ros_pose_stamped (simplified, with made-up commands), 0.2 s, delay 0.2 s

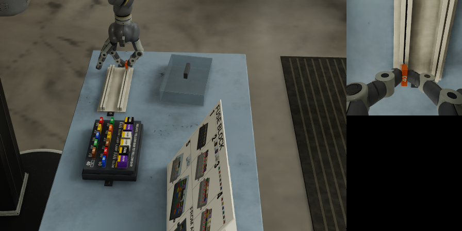R 459 69 902, 0 0 -100, -100 9 0, 2, tips 0 -14 175, 30 100 174, 0 12 177, -30 100 174. Camera 574 -1607 2027, 3 77 -64, 100 -4 0
pose: {position: {x: 0.4586, y: 0.0690, z: 0.9025}, orientation: {x: -0.674, y: 0.739, z: -0.001, w: 0.001}}
gripper: {position: 0.0021}
thumb: {thumb_x: 0.0000, thumb_y: -0.0138, thumb_z: 0.1748}
index: {index_x: 0.0303, index_y: 0.1003, index_z: 0.1741}
middle: {middle_x: 0.0000, middle_y: 0.0116, middle_z: 0.1773}
ring: {ring_x: -0.0303, ring_y: 0.1001, ring_z: 0.1743}

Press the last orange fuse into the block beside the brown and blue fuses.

pose: {position: {x: 0.4551, y: 0.0504, z: 0.9639}, orientation: {x: -0.674, y: 0.739, z: -0.001, w: 0.001}}
gripper: {position: 0.0000}
thumb: {thumb_x: 0.0000, thumb_y: 0.0069, thumb_z: 0.1649}
index: {index_x: 0.0303, index_y: 0.0950, index_z: 0.1759}
middle: {middle_x: 0.0000, middle_y: -0.0224, middle_z: 0.1583}
ring: {ring_x: -0.0303, ring_y: 0.0975, ring_z: 0.1756}
